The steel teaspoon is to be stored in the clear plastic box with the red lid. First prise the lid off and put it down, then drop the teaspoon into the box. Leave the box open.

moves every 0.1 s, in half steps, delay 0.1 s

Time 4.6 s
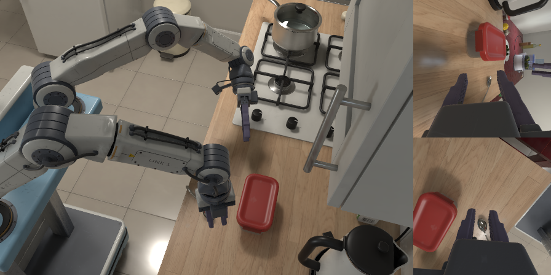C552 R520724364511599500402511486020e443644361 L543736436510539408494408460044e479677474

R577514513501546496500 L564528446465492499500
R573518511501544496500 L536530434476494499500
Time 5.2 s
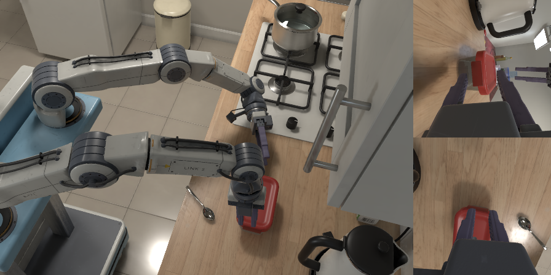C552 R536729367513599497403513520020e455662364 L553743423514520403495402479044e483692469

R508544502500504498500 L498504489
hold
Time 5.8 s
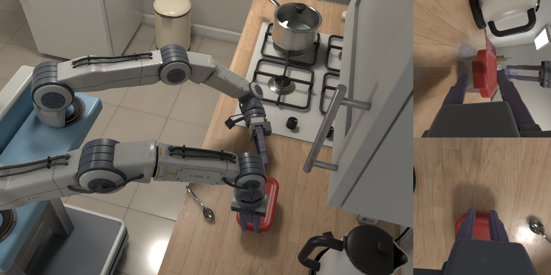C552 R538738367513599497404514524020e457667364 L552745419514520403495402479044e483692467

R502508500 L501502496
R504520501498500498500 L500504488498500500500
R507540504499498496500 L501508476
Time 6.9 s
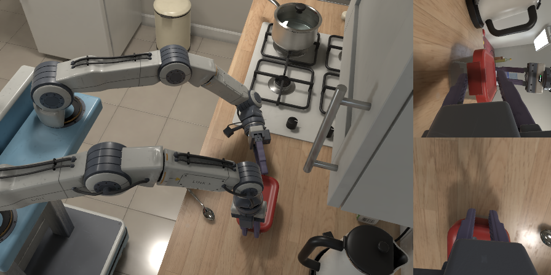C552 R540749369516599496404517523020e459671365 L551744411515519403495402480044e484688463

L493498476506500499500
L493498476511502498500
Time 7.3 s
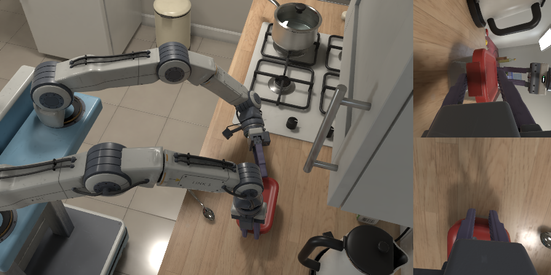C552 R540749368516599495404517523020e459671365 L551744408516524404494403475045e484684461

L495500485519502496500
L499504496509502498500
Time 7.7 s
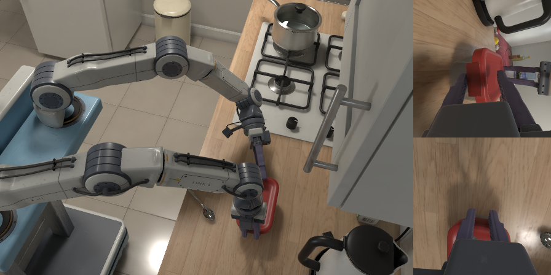C552 R540749368516599495404517523020e459671365 L551745408516533407491407465045e483678459

L504510519
R499500504 L503508517
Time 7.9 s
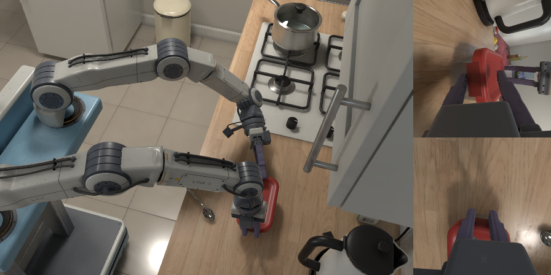C552 R541749369516599496404517523020e459671365 L551746409516531406492406467044e483680460

L504504513
hold
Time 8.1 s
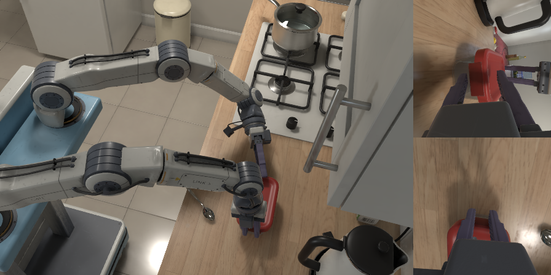C552 R540749370516599496404517523020e459671365 L551746411515530406492405468044e483683461

L501500504
hold
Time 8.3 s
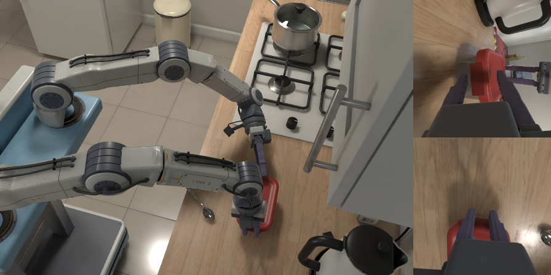C552 R540749370516599496404517523020e459671366 L551746411515530406492405469044e483683461

L500500502500500500460
L500500500500500500460
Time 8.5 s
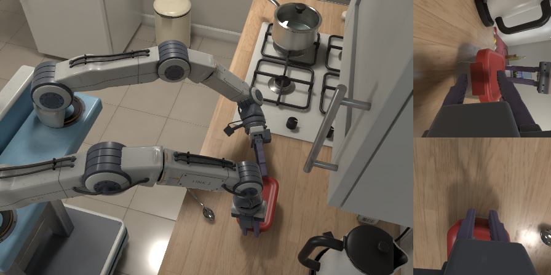C552 R540749370516599496404517523020e459671366 L551746411515530406492405469043e483683462

L500500500500500500471
hold
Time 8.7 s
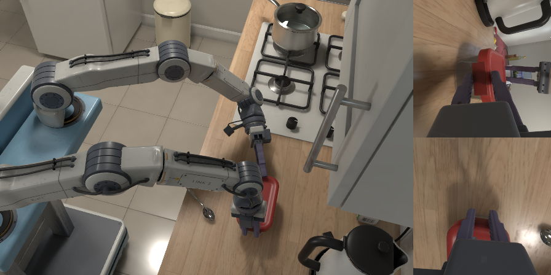C552 R540749370516599496404517523020e459671366 L551747411515530406492405469028e483684462

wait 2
R499496494 L500498500496500501500
R498492489500500498500 L500498500491498502500
R496482481 L500494502485498503500
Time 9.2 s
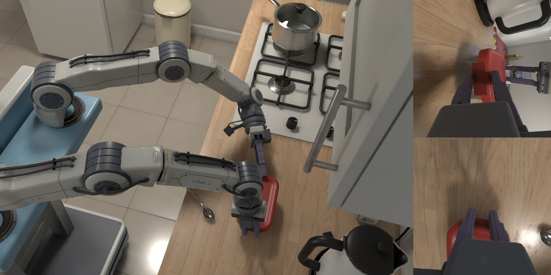C552 R540749369517599496404517523020e458670365 L551746411515528405493405470028e484684462

R493472476 L499492504481498504500
R493458474 L500488508481500504500
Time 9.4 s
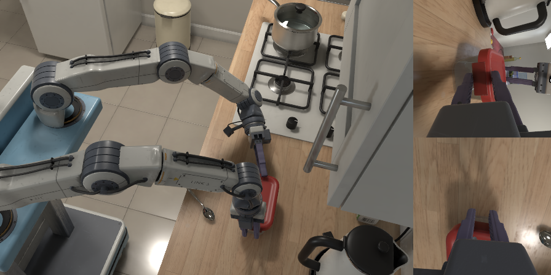C552 R540747367517598496404518523020e458668364 L551746412516524404494403475028e484686462

R494448478 L502484511485500503500
R495442485 L503472517
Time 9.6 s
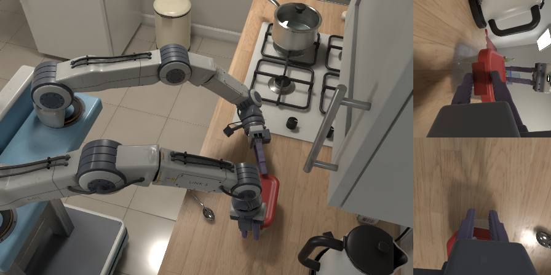C552 R539744365517598496404518523020e457666363 L551745412515520403495402479028e484688463

R496444487 L504462519500500500500
R498454489 L505460517504500499500
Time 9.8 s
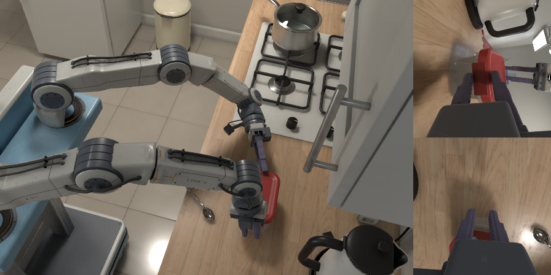C552 R539738364517598496404518523020e456663362 L552742414516518403495402481028e484687464

R497468493 L504468513
R499484496 L501480506
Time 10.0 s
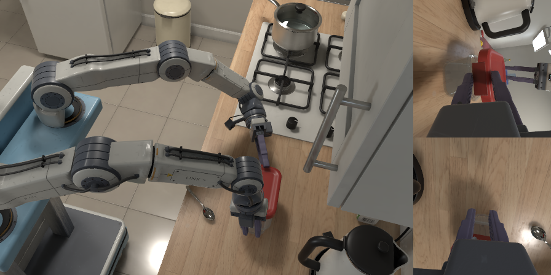C552 R539735363517598496404518523020e455663362 L552739415516520403495402480028e483686465

hold
L500496500
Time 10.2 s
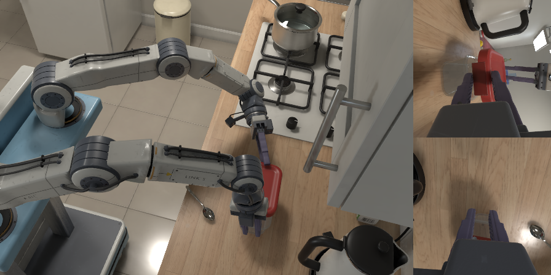C552 R539734363517598496404518523020e455662362 L552738416515520403495402479028e483684465

hold
hold
hold
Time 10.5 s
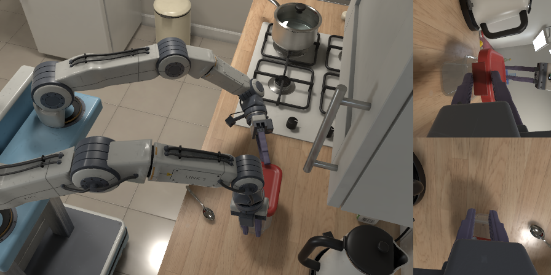C552 R539734363517598496404518523020e455662362 L552738416515520403495402479028e483684465

R490502510500494502512 L494500511502500500500
R477506524500484502500 L483500523
R454512548499468506500 L466498546506500499500
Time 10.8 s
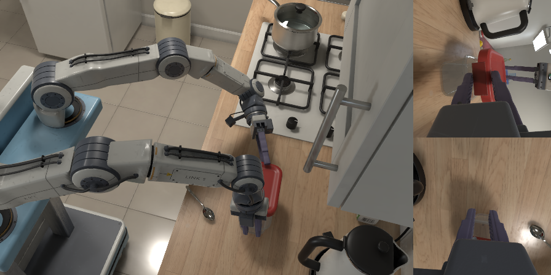C552 R539734363517598496404517523031e455662362 L552738416515520403495402479028e483684465

R433518568496452509500 L452500566509500498500
R416524585496440511500 L440500584511500498500
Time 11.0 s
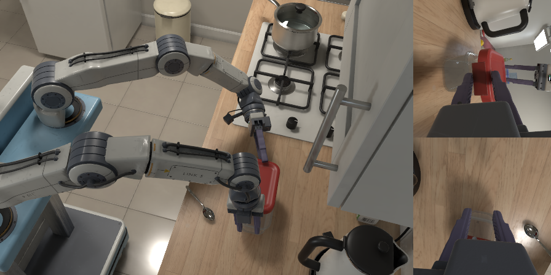C552 R536735366516599497403516515032e453659363 L550738419516521404495403478028e482681467

R408526592497436514500 L434500593511502498500
R406528593497434514500 L430500596511502498500
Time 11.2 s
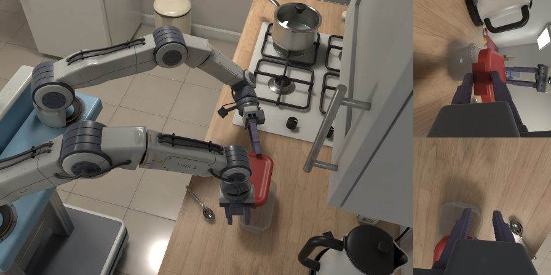C552 R529737373513599498401513499032e450654366 L545738426516524404494403475028e480677471

R406528593497434514500 L432500594513502498500
R408528592497434514500 L438508583515502497500
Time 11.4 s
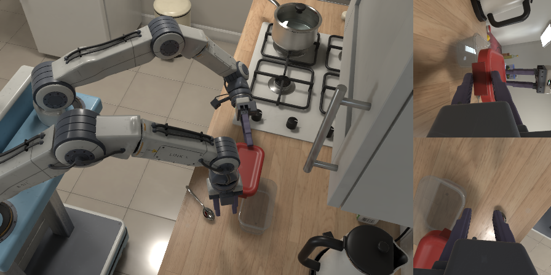C552 R521739381510600499403509480032e447650370 L540738434516527405493404472028e477673475

R414526585497438514500 L450518567519502496500
R431520568498452512500 L467536542526502495500
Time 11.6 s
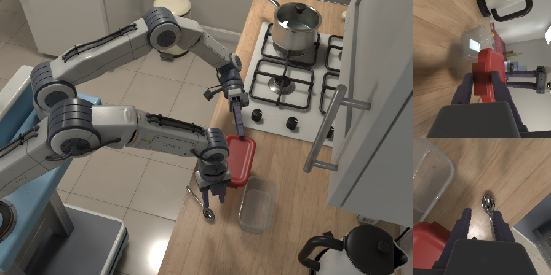C552 R513742389506600500408506461032e444648373 L534738442516531406493406468028e474669479

R452514547498466508500 L482546521530500494500
R474506525501482504500 L493552505526500493500
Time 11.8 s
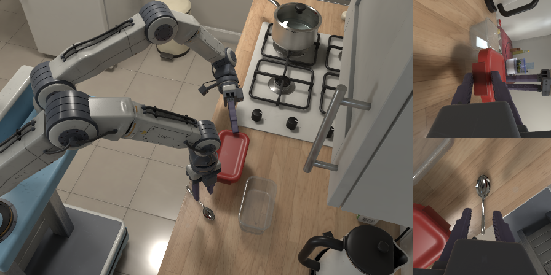C552 R505744397502600499417501444032e442646378 L530742447516538409491409460028e472666481

L498550500520500494500
R497500504 L500546500513500496500
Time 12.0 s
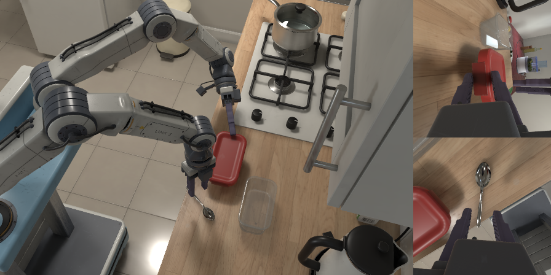C552 R504745398501600499420500440032e442646378 L530745447517544412489412454028e472665481

L500538500
L500530500506500499500
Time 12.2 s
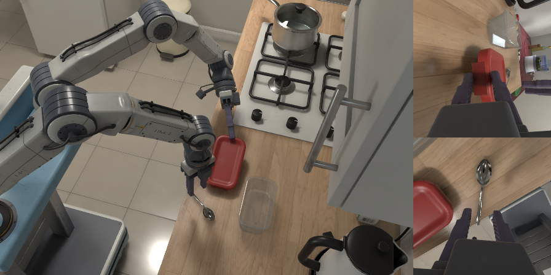C552 R503745399501600500420500439032e442646378 L530749447518547414488414450028e472666480

L500522500
R500500500 L500514498
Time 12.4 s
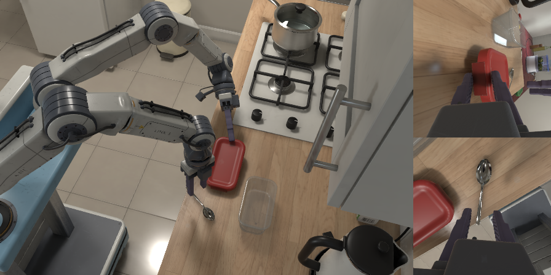C552 R503745399500600500420500439032e442646378 L530752447518548414488414450028e473668481

hold
hold
